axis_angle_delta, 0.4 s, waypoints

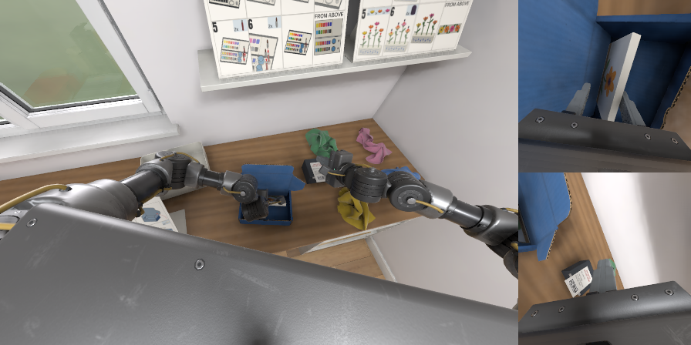R 533 -128 297, 72 44 -54, 55 10 83, 0. L 426 52 84, 54 -8 -83, -83 -15 -53, 51. Base. Head 12 58. Camera 117 14 807, 52 11 -85, 21 -98 0

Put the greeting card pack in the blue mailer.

right position: 0.1 0.0 0.0
left position: 0.1 0.0 0.0; rotation: -0.38 0.92 -0.07 0.2; gripper: 7.0
base: 0.0 0.0 0.0
head: 0.1 -0.2
